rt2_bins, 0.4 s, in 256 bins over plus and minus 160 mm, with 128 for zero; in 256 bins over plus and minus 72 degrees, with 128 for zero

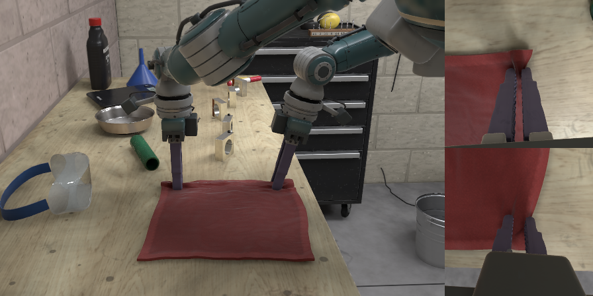R 307 119 917, 12 21 -97, 87 -49 0, 13. L 400 285 916, 0 0 -100, 88 -48 0, 6. Camera -359 603 1322, 81 -44 -38, -48 -88 -1

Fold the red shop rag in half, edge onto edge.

0 126 129 128 128 128 128 246 125 129 128 128 128 128 252
